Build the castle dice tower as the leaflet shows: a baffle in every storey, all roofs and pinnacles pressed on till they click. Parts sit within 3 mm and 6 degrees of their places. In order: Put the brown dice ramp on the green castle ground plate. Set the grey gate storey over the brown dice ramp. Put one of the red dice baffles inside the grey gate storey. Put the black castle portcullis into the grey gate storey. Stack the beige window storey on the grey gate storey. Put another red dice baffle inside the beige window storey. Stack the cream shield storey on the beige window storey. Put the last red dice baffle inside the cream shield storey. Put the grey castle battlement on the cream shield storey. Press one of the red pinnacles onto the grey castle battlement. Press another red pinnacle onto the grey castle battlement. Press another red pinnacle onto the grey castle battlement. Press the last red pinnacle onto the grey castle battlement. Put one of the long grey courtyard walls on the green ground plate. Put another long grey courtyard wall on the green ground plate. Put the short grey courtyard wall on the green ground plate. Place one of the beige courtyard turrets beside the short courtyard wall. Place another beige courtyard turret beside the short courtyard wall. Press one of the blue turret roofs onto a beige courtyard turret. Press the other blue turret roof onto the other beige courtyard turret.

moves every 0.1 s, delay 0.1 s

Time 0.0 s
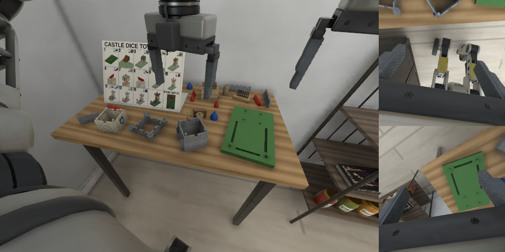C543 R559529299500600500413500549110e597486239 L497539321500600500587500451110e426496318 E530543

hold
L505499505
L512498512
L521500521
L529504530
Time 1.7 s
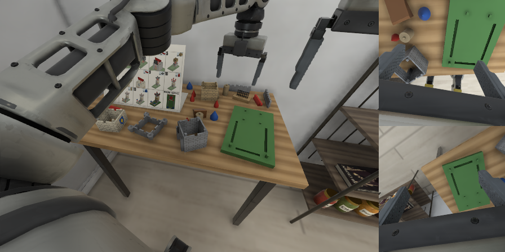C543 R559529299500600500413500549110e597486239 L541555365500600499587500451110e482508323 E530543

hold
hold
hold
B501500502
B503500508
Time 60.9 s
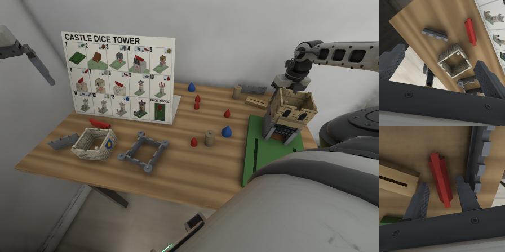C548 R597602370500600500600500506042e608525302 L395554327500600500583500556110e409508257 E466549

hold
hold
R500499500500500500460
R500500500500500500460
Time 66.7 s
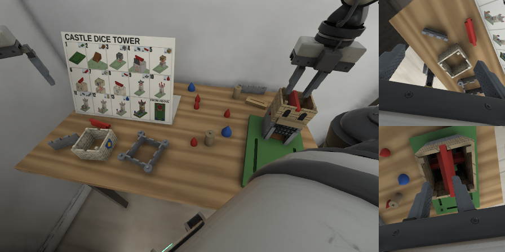C548 R573558331500600500594500466033e617513274 L395554327500600500583500556110e409508257 E466549

R453501498
R451508499500500500500
R452513498
R453517498
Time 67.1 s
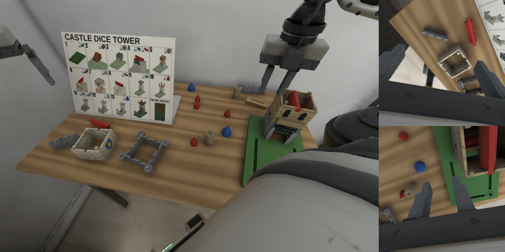C548 R553559331501600500594499466033e613516290 L395554327500600500583500556110e409508257 E466549

R457522499
R461527499
R471529499
R484527499
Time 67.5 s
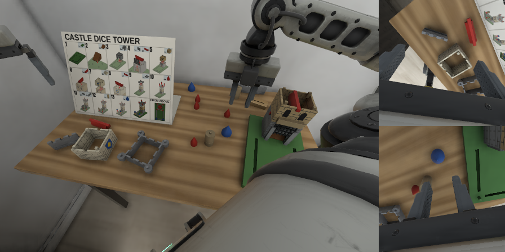C548 R535569330500600500594499466033e604528309 L395554327500600500583500556110e409508257 E466549

R493519500
R498508500
hold
hold
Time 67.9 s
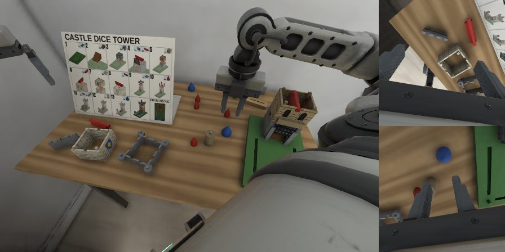C548 R532576330500600500594500466033e601532312 L395554327500600500583500556110e409508257 E466549

hold
hold
R500496500e501494499 L500496500e500496500
R500489500e501487499 L500489500e500488500
R500481500e501481499 L500481500e500481500
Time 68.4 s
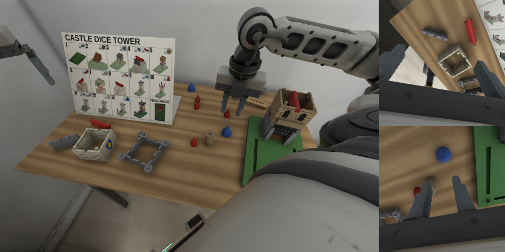C548 R532576330500600500594500466033e601532312 L395553327500600500583500556110e409509257 E466549

R500476499e500478500 L500476500e501478500
R500474500e499479501 L500474500e502477501
R500476500e500479500 L500476500e501478501
R500478500e500478500 L500477500e501478500
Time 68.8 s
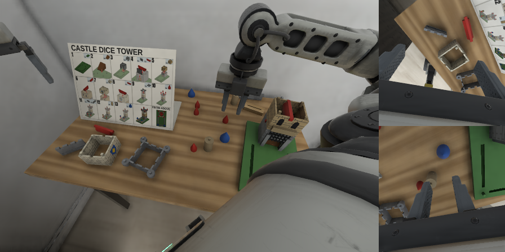C548 R532574330500600500594500466033e601532312 L395552327500600500583500556110e410508257 E466549

R500479500e500479500 L500479500e500479500
R500479500e500479500 L500479500e500479500
R500480500e500479500 L500480500e500479500
R499479500e500479500 L500480500e499479500
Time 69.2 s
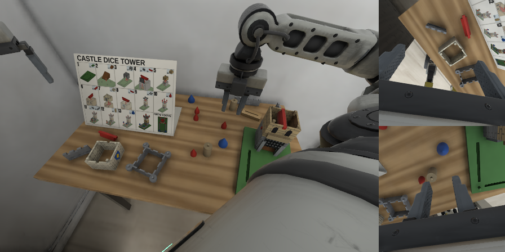C548 R532574330500600500594500466033e601532312 L395552327500600500583500556110e410508257 E466549

R500484500e501478499 L500483500e498480499
R500491500e501484498 L500491500e497486499
L500498500e499495499
hold
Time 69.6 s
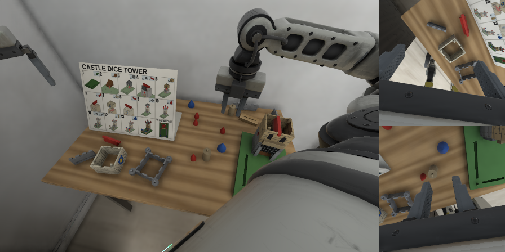C548 R532576330500600500594500466033e601532312 L395554327500600500583500556110e409508257 E466549

hold
hold
hold
B498500497
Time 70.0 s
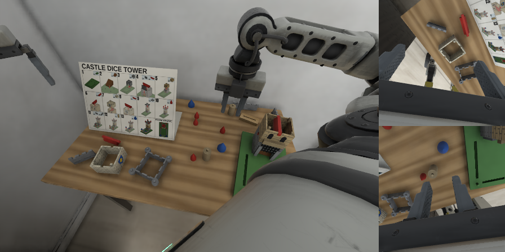C548 R532576330500600500594500466033e601532312 L395554327500600500583500556110e409508257 E466549

B493500488
B487500475
R502499499 B480501462
L502499500 B473501451
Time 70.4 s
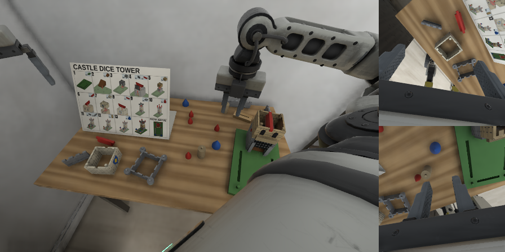C548 R532576330500600500594500466033e599532314 L395554327500600500583500556110e408508256 E466549

B468502441
R502500499 L502499500 B464502434
B462502428
B460503425
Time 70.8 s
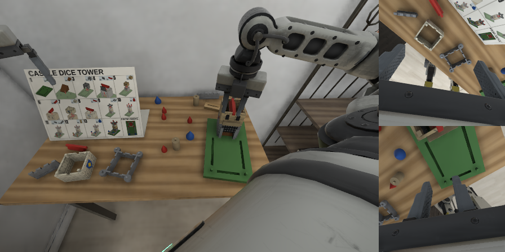C548 R533576330500600500594500466033e598531316 L396554327500600500583500556110e408508256 E466549

B459503424
B460503426
B463503430
B466502436
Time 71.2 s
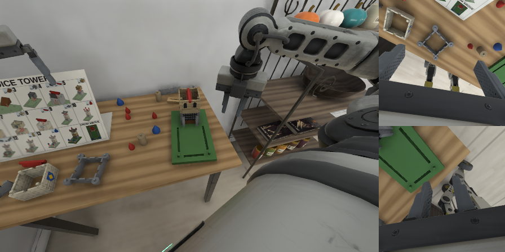C548 R533576330500600500594500466033e598531316 L395553327500600500583500556110e408508256 E466549

B470501444
R499500500 L499500500 B476501454
B482501466
B489501479
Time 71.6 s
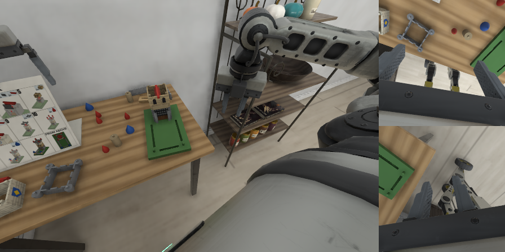C548 R532576330500600500594500466033e599531314 L395553327500600500583500556110e408508257 E466549

R498500501 L498501500 B497500490
L498501499 B508500488
B523499473
L500501503 B536498455
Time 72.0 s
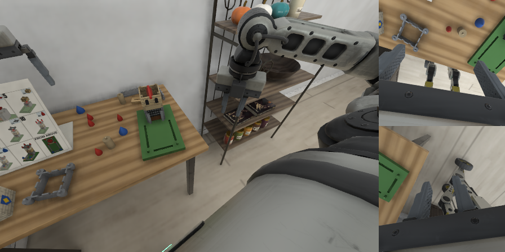C548 R532576330500600500594500466033e601531312 L395553327500600501583500556110e409508255 E466549

R501501502 B544498445
B543498445
B536498454
B522499471
